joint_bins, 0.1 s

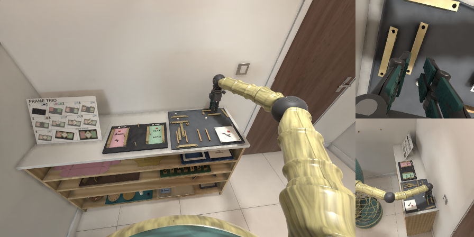R joints 88 39 80 55 96 81 -74, 962 -426 85, -1 0 -100, -100 0 1, 25. Torso joints 716. Base. Head -9 40. Camera 134 -14 723, 75 -11 -65, -15 -99 0

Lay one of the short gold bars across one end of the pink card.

126 127 128 125 128 127 128 58 128 128 128 128 128 128
